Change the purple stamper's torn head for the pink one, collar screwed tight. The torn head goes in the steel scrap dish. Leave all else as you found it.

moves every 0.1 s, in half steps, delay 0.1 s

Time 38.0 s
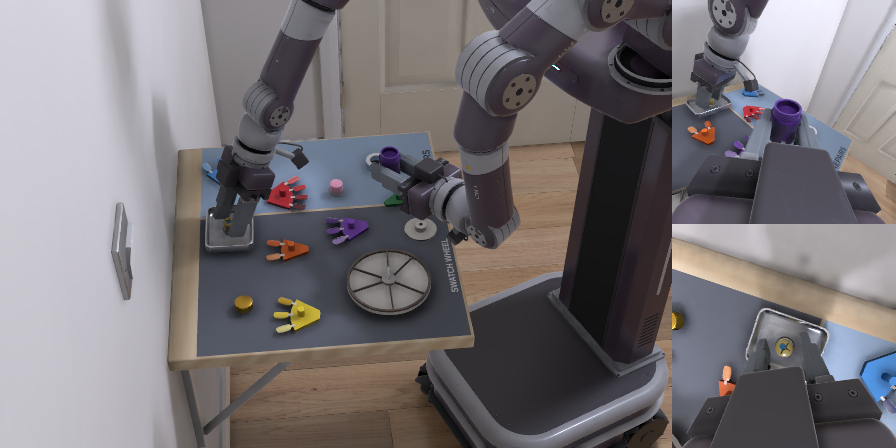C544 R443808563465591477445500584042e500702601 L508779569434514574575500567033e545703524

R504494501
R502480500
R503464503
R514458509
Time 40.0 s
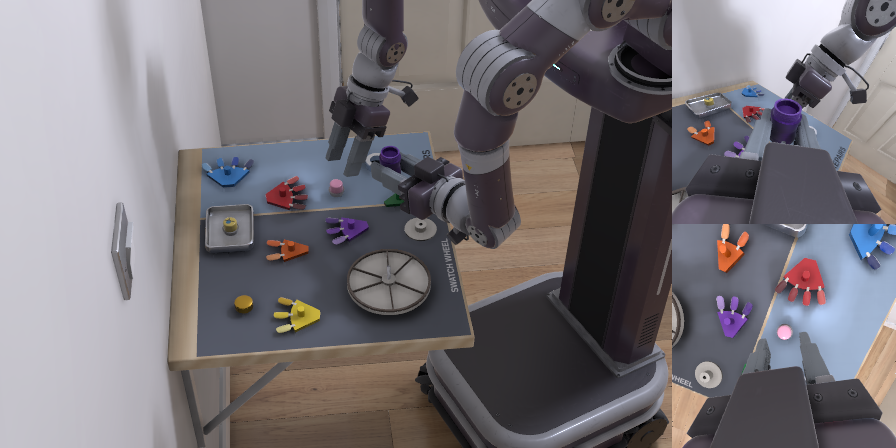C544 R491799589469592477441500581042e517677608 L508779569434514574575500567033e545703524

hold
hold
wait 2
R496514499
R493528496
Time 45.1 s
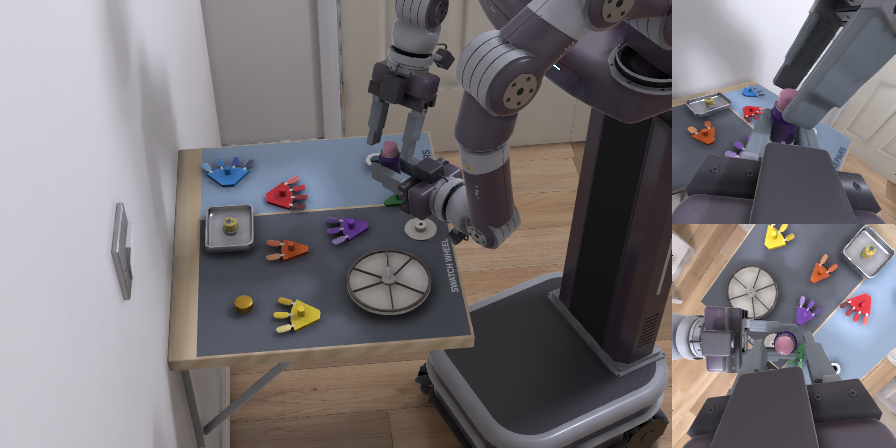C544 R511769564479593469418500557051e539652605 L508779569434514574575500567033e545703524

R505468507
R517480526505500497500
R530504548510500494500
R532532569512504492500
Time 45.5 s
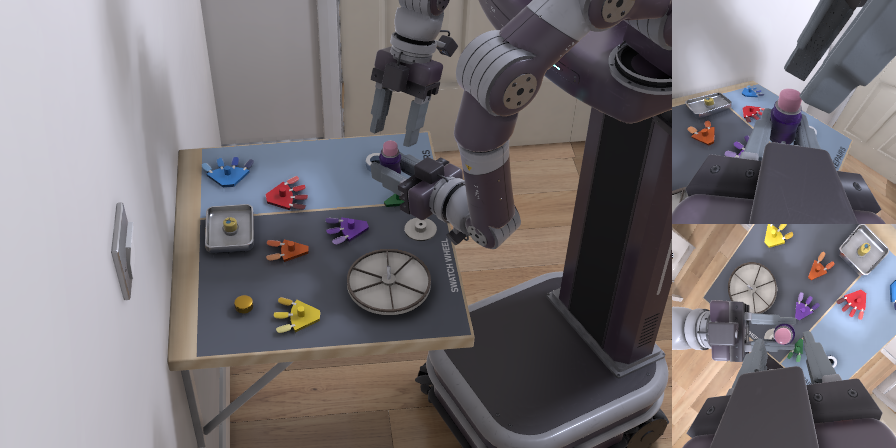C544 R513765568480594471418500557051e541648608 L508779569434514574575500566033e545703524

R522552583515510489500
R504562585518518485500
R486568583520524484500
R471570573518528484500
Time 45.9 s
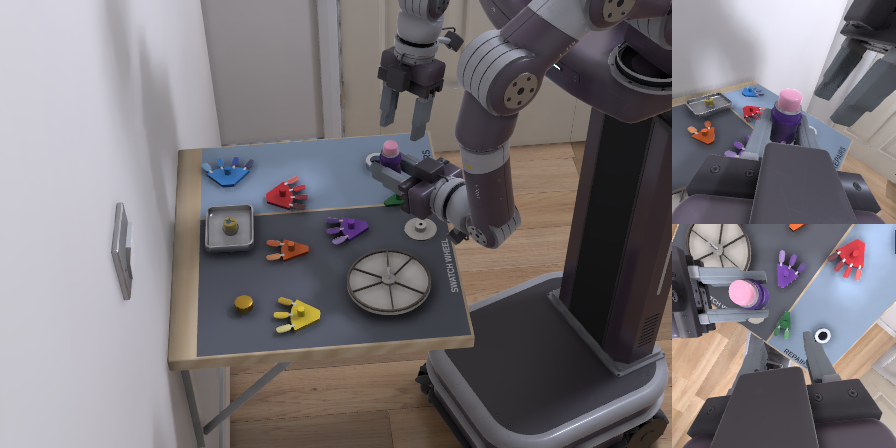C544 R516776585487598483423500564051e537652609 L508779569434514574575500567033e545703524

R462570567516528485500
R461572563513528487500
R465572556511526486500
R474560543508520490500
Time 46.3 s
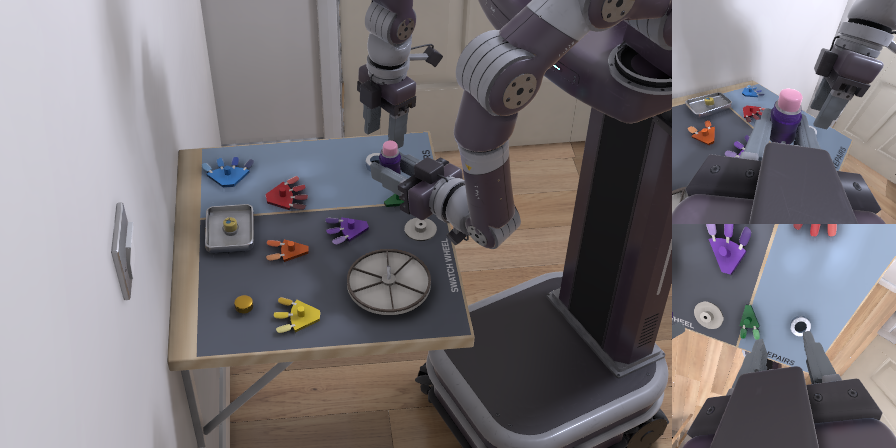C544 R509793598496600497438500579051e522665608 L508779569434514574575500567033e545703524

R485544531506512493500
R494524517
Re464504480
Re468496478
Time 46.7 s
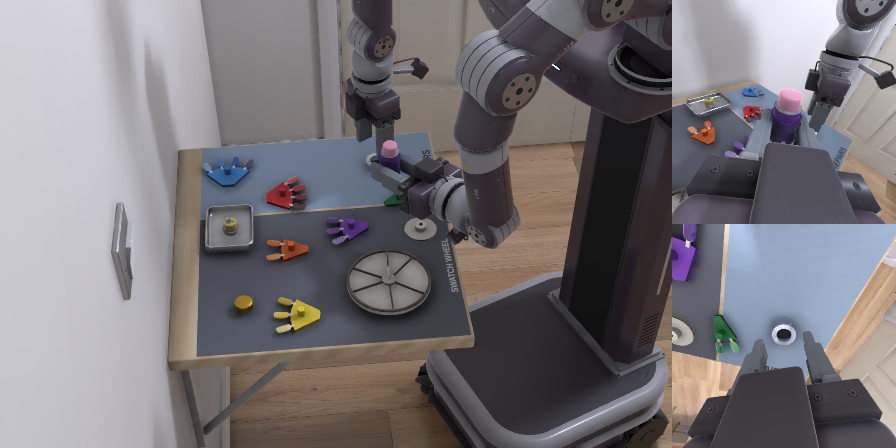C544 R506801604501600501444500583051e514674610 L508779569434514574575500567033e545703524

Re468496478
Re468496478
Re468496478
Re466496478
R500498500
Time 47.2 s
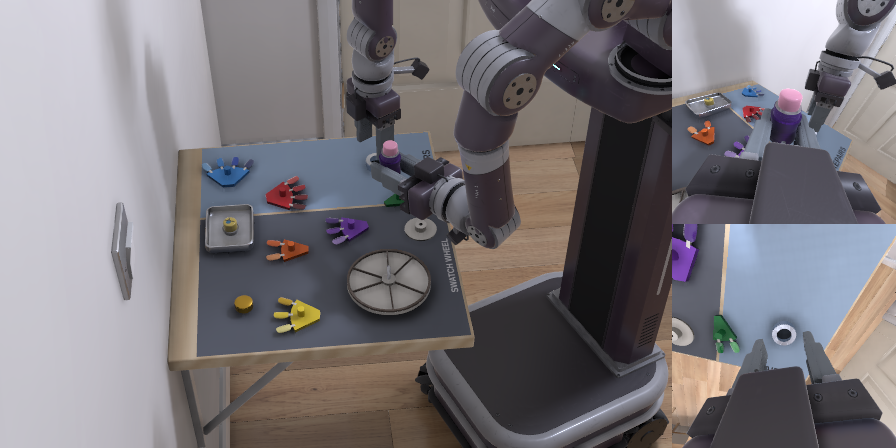C544 R506801604501600501444500583051e514675610 L508779569434514574575500567033e545703524

Re466496476
Re466496476
Re466496476
Re466496476
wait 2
R506514501e491514494
R509530504
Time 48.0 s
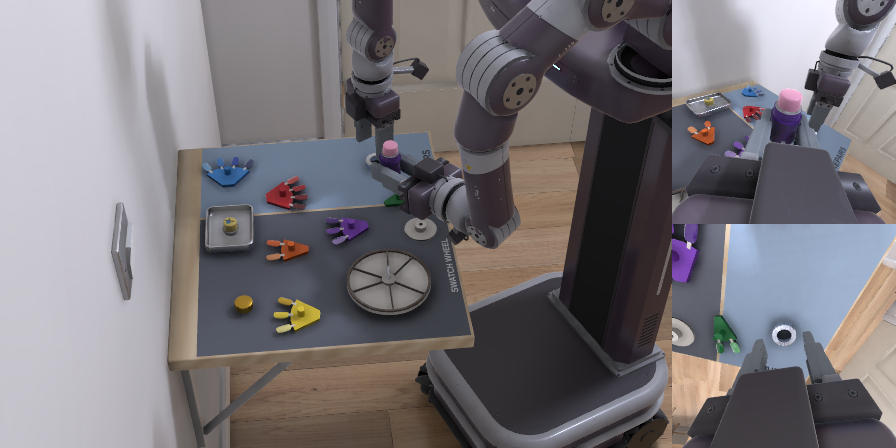C544 R506801604501600501444500583051e514674610 L508779569434514574575500567033e545703524

R509538504
R505536503
R503528503
R502520500
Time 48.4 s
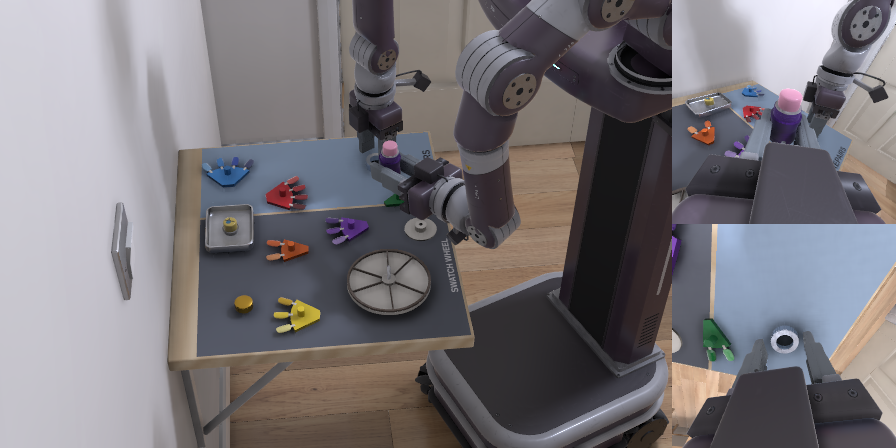C544 R507809604501600501444500583051e512682608 L508779569434514574575500567033e545703524

R502510500
hold
hold
R502498500500500500460
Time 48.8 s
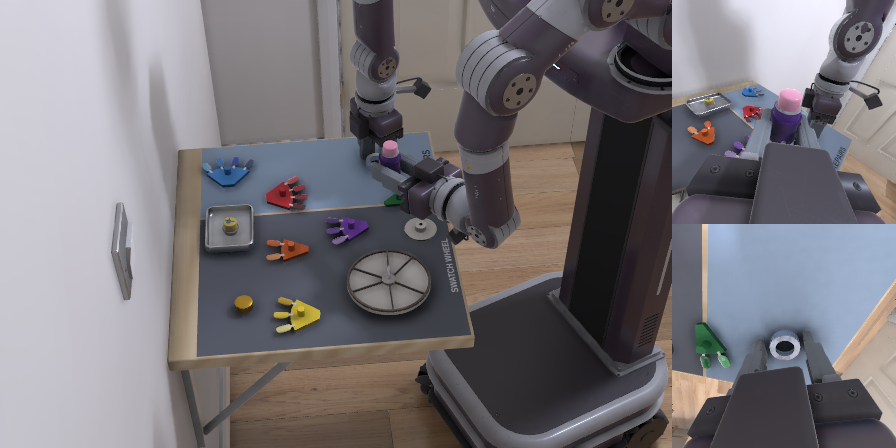C544 R507811604501600501444500583051e512685608 L508779569434514574575500567033e545703524

R502498500500500500460
R502498500500500500460
R500498502500500500490
R500496502500500500490
